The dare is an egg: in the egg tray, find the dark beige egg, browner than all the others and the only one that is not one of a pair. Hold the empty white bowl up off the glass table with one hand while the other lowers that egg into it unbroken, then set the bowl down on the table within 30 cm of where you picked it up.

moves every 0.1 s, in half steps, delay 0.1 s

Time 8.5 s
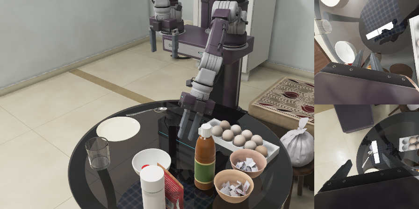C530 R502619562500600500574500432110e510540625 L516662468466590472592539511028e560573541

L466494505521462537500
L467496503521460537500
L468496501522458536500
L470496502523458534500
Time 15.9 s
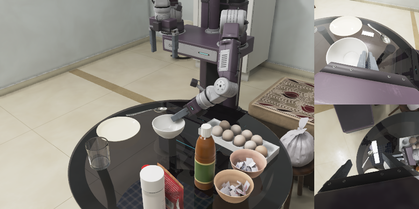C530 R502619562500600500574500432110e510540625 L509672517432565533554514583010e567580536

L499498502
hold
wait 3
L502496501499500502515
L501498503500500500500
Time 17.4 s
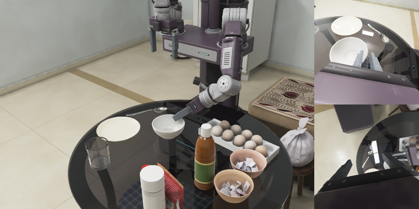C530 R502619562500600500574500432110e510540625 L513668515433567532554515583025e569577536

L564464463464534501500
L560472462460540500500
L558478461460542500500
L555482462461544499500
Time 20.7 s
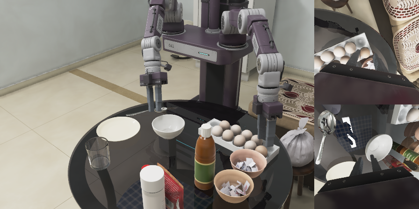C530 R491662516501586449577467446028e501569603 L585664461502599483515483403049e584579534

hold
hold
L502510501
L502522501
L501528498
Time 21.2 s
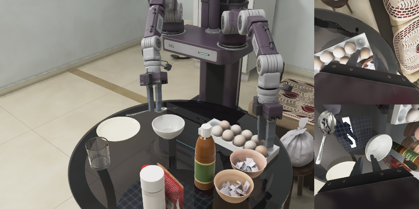C530 R491662516501586449577467446028e501569603 L585666461502599484515483403049e584580534

L501526498
L500522500
L500516500
L500512500
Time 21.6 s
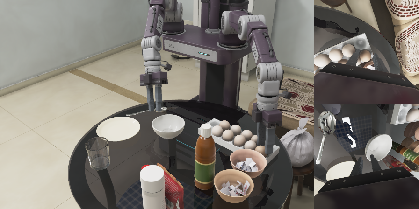C530 R491662516501586449577467446028e501569603 L586672460502599484515483403049e584585533

L499510502
L501504503
hold
hold
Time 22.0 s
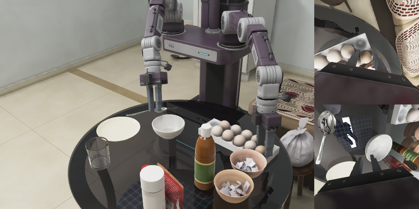C530 R491662516501586449577467446028e501569603 L586674460502599484515483403049e584587532

L499498502
hold
R499500502 L499498502500500500497
R500508496
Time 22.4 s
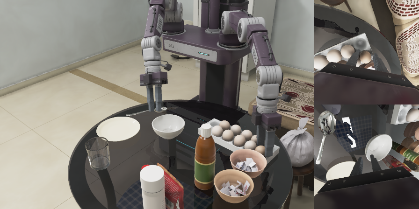C530 R491662516501586449577467446028e501569603 L586674460502599484515483403049e584587532

R502516489
R503524488 L501498503500500500497
R501528487
R500524486 L501496503500500500497
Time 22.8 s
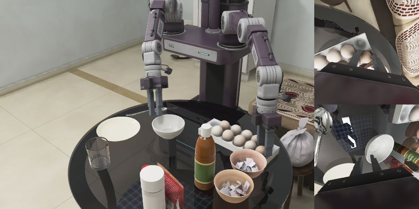C530 R491666513502586450577467446028e501573601 L586674460502599484515483403043e584587532

R500518488
R500514493
R500510496
hold
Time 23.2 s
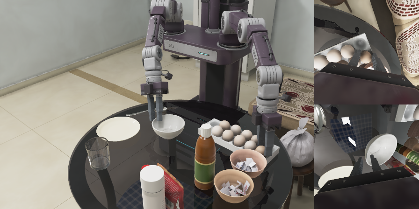C530 R491671510502586450577467446028e501579599 L586674460502599484515484403041e584587532

R500500500
R499498502500500500472
hold
hold
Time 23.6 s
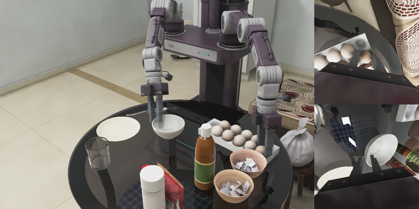C530 R491671510502586450577467446028e501580599 L586674460502599484515484403041e584587532

hold
hold
hold
L501494503
L501480503
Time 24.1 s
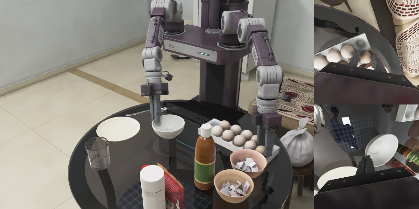C530 R491671510501586450577467446005e501580599 L586674460502599484515484403041e584587532

L500462504
L498446503500502500500
L497434505502506501500
L487418509501510503500
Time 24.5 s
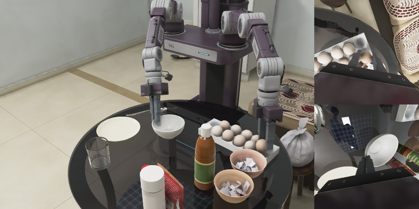C530 R491671510501586450577467446005e501580599 L585665460502599484514484402041e584583533

R501496503 L476406515502516504500
R501486503 L454410528504520505500
R500472500 L431424537504522505500
R500458500 L413448547504524505500
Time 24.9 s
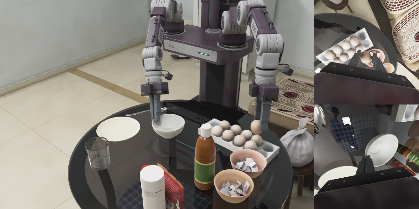C530 R491670510501587450577468445005e501580599 L578647464497599485503486401041e583572537

R501452503 L402470554506526506500
R501452503 L398486556506526506500
R499454502 L398496556506528506500
R500462500 L398500556506528506500
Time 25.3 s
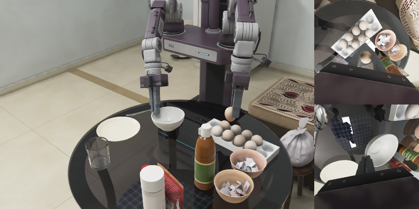C530 R491661510501587450577468446005e502574601 L557642474491599490484488402041e575561542

R500472500 L398500556505528508500
R501484503 L398500556506526509500
L398500556507526507500
L399500554506526506500
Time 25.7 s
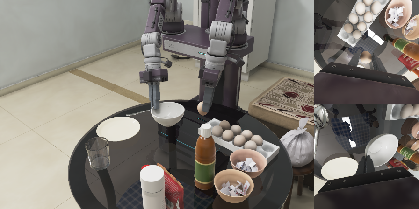C530 R491656510501587450577468445005e502571602 L535642486485599496465491407041e566558547

L402498554504524505500
L411498550504518505500
L425498543504514505500
R502496501 L446498529502510504500
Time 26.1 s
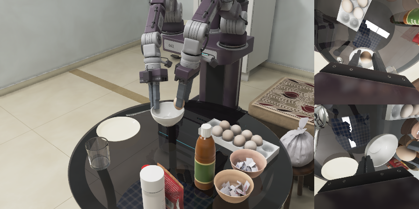C530 R491656510501587450577467446005e502571602 L515642496482598502451493413041e557560549

L464498520501506503500
R502496501498500499500 L482498513
hold
hold
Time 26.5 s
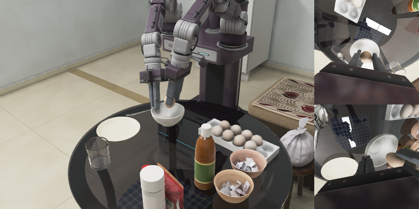C530 R491656510501586450577467446005e502571602 L508642499481598503448493415041e553561551

hold
L500510500
L499526502
L501538503
L501544503500502500500
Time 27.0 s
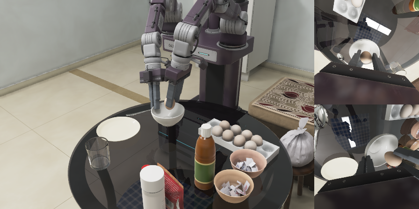C530 R491656510501586450577467446005e502571602 L508645499481598503448493415041e552562550

L501542503
L501536503500500500500
L501524503
L501514503
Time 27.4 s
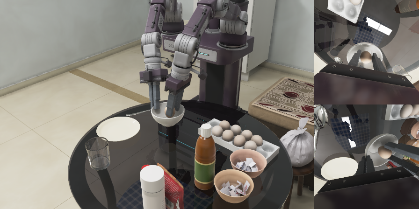C530 R491656510501586450577467446005e502571602 L508655499481598504447493415041e551566548

L501508503
L501506503
L501504503
hold
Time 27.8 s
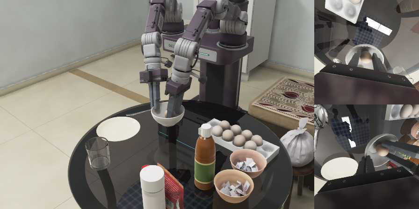C530 R491656510501586450577467446005e502571602 L508658499481598504447493415041e551567548

hold
hold
L501496503500500500513
R499496502
L500498500
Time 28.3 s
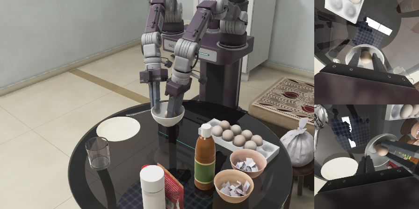C530 R491656510501586450577467446005e502571602 L508658499481598504447493415042e551567548

hold
L501490503
L503472502
L505454503
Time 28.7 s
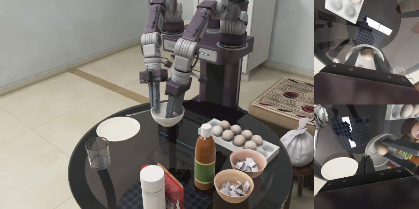C530 R491656510501587450577467446005e502571602 L508657499481598504447493415054e551567548

L506438502
L515426510
L528416523
L537424535
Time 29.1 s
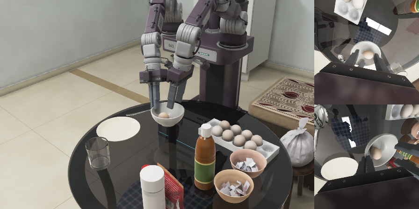C530 R491656510501587450577467446005e502571602 L511643500481598504447493415054e554560550

L541444543
L537466543
L529480533
L518490521
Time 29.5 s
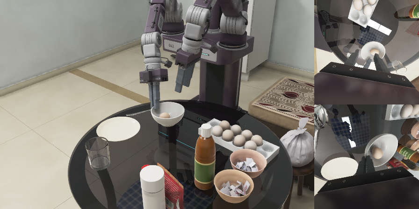C530 R491656510501586450577467446005e502571602 L518633508481598503447492415054e560547559

hold
L501498506
hold
hold
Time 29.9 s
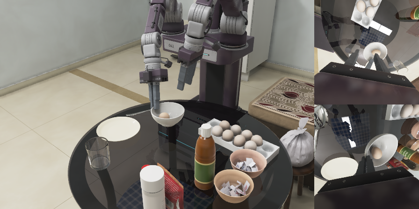C530 R491656510501587450577467446005e502571602 L520632510481598504447493415054e562545561

hold
R501508503
R501524503
R501536503
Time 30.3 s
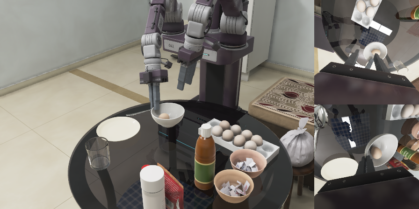C530 R491658510501586450577467446005e502572602 L520632510481598504447493415054e561545561

R501540503498500499500
R501538503
R501534503
R501522503
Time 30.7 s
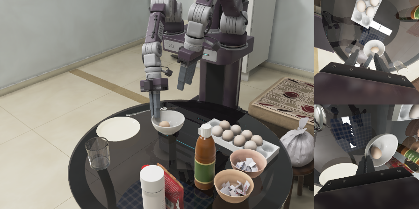C530 R491667510501586450577467446005e502576600 L520632510481598504447493415054e561545561

R502512501
R501508503
R501506503
hold
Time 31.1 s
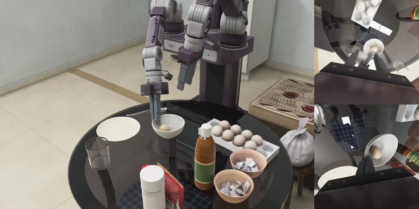C530 R491671510501586450577467446005e502579599 L520632510481598504447493415054e561545561

hold
R502500501500500500511
hold
hold
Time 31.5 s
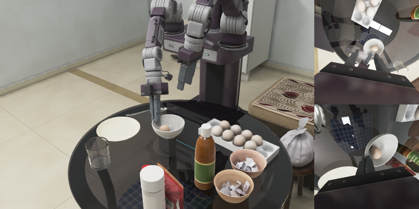C530 R491671510501586450577467446005e501580599 L520632510481598504447493415054e561545561

hold
R498496503
R498484511
R500468519
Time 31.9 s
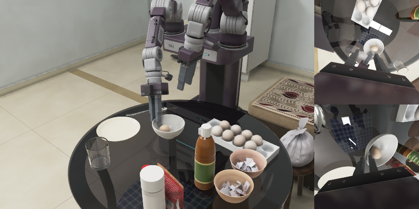C530 R491671511501586450577467446016e501580599 L520632510481598504447493415054e561545561

R501452529
R500440540500500500508
R498430556
R497428567500500500522
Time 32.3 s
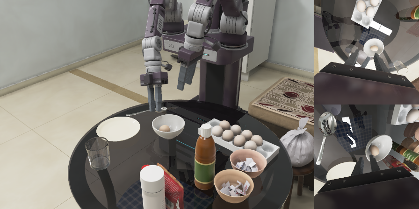C530 R491660518501586449577467446024e502568603 L520632510481598504447493415054e561545561

R497440572
R496456569503500499509
R497474553
R498486537
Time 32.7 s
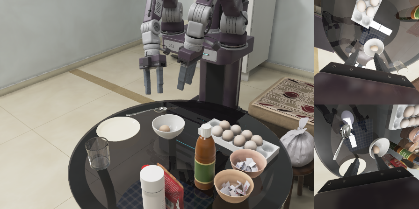C530 R490649532501586449577467446055e502552614 L520632510481598504447493415054e561545561

R499492521
hold
hold
hold
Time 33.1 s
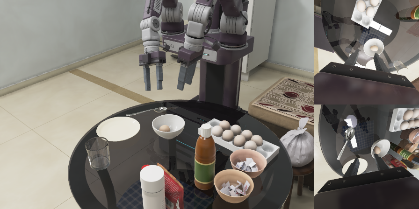C530 R490647535501586450577467445055e502548617 L520632510481598504447493415054e561545561

hold
hold
hold
hold
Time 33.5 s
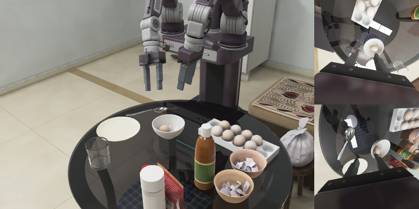C530 R490648535501586450577467445055e502548617 L520632510481598504447493415054e561545561

hold
hold
hold
hold
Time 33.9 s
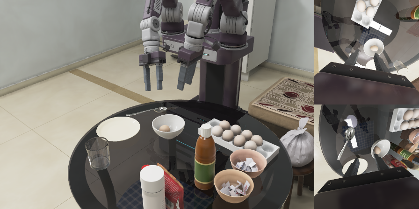C530 R490648535501586450577467445055e502548617 L520632510481598504447493415054e561545561

done
